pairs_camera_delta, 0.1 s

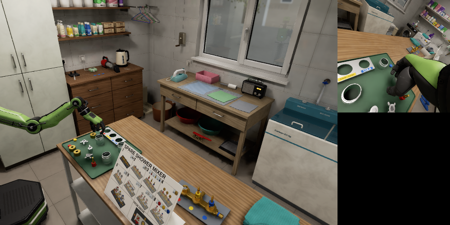R -458 119 1417, -4 88 47, 97 15 -20, 38, tips 15 21 124, 24 73 125, 6 74 125, -10 40 66. Base. Camera 1775, 3 -88 -47

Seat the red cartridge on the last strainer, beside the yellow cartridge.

position x=+0 y=+0 z=+0 rotation rx=+0.0 ry=+0.0 rz=-0.1 thumb thumb_x=+0 thumb_y=+0 thumb_z=+0 index index_x=+0 index_y=+0 index_z=+0 middle middle_x=+0 middle_y=+0 middle_z=+0 ring ring_x=+0 ring_y=+0 ring_z=+0 | base forward=+0 left=+0 turn_left=-4.7
